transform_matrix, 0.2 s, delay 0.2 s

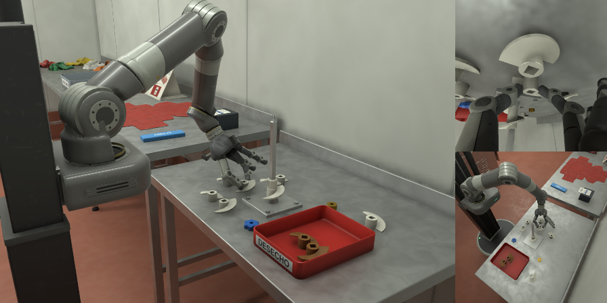R 574 179 34, 30 -49 -82, 89 45 5, 27, tips 0 -27 176, 30 123 158, 0 23 179, -30 124 158. Camera -141 -956 610, 47 82 -33, 86 -50 -1
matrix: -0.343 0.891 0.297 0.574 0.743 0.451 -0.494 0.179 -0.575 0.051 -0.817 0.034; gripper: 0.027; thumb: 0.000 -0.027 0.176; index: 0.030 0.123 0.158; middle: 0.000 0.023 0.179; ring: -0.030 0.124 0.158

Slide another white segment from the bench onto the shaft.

matrix: -0.343 0.891 0.297 0.574 0.743 0.451 -0.495 0.179 -0.575 0.051 -0.817 0.040; gripper: 0.011; thumb: 0.000 -0.011 0.171; index: 0.030 0.110 0.168; middle: 0.000 -0.001 0.169; ring: -0.030 0.111 0.168
